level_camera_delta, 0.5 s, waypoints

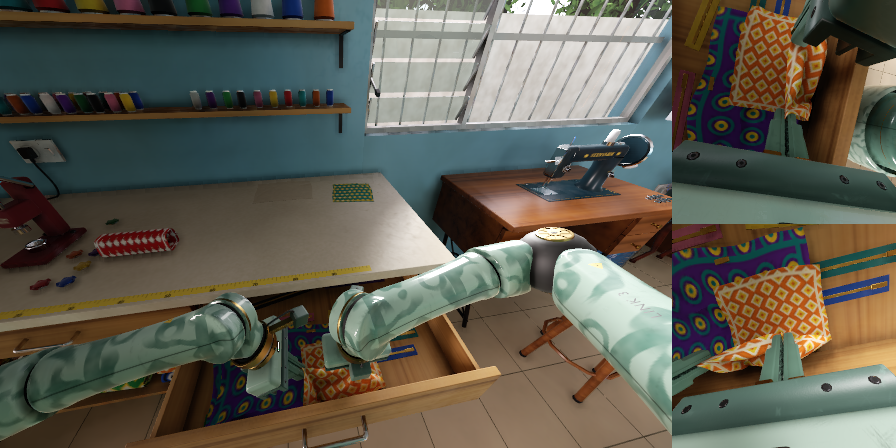R 31 495 213, -3 98 18, 98 0 18, 2. L -75 494 195, 42 91 8, 18 0 -98, 2. Base. Head -10 35. Camera 586, 0 57 82, 100 0 0

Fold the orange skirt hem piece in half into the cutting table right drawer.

R494516524499500501501 L494517526501500500498 B500500500 E499500
